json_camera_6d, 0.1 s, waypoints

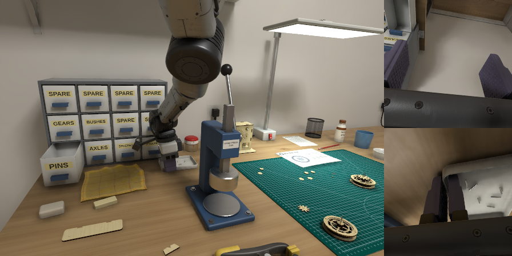R -75 135 737, 10 95 30, -28 -27 92, 7. L -526 -192 452, -3 96 27, -95 6 -31, 94. Base. Camera 351, 3 -96 -27
{"right": {"position": [-0.075, 0.135, 0.737], "rotation": [-0.955, 0.177, -0.239, -0.281, -0.266, 0.922], "gripper": 0.007}, "left": {"position": [-0.526, -0.192, 0.452], "rotation": [0.310, 0.269, -0.912, -0.950, 0.057, -0.306], "gripper": 0.094}, "base": [0.000, 0.000, 0.000]}

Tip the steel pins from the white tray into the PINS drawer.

{"right": {"position": [-0.075, 0.134, 0.737], "rotation": [-0.954, 0.175, -0.242, -0.283, -0.266, 0.922], "gripper": 0.000}, "left": {"position": [-0.526, -0.192, 0.452], "rotation": [0.310, 0.269, -0.912, -0.950, 0.057, -0.306], "gripper": 0.094}, "base": [0.000, -0.001, 0.000]}
